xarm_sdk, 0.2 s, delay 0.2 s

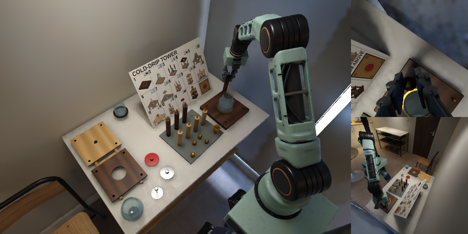R 522 -360 143, 13 -12 -98, -66 -75 0, 21. Base. Camera 79 401 914, 45 -41 -80, -67 -75 1
arm.set_servo_cartesian([522.5, -360.2, 143.1, 179.8, -10.3, -41.3])
arm.set_gripper_position(126)
base.move(0.0, 0.0, 0.0)

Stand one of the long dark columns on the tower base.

arm.set_servo_cartesian([521.9, -360.6, 136.7, 179.8, -10.3, -41.3])
arm.set_gripper_position(67)
base.move(-0.1, 0.2, 0.0)
